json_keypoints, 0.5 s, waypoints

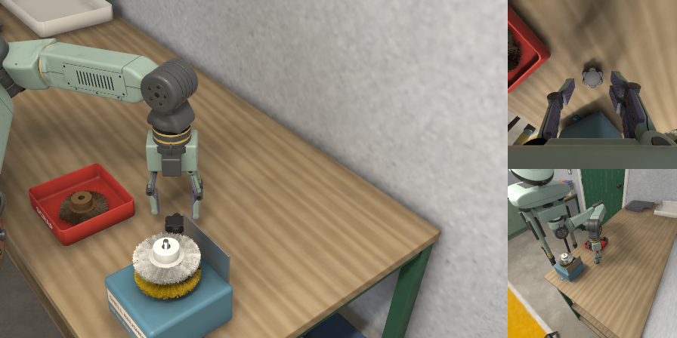R 572 70 903, 0 0 -100, 92 -39 0, 60. Base. Camera 312 -716 1610, 37 70 -60, 90 -44 4
{"arm": {"points": [572.3, 69.7, 1023.1, 535.3, 85.4, 903.2, 608.8, 54.3, 903.1]}, "base": [0.0, 0.0, 0.000]}

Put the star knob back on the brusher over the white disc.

{"arm": {"points": [572.4, 67.6, 986.8, 535.1, 82.5, 866.8, 609.3, 53.1, 866.7]}, "base": [-0.5, 0.0, 0.000]}
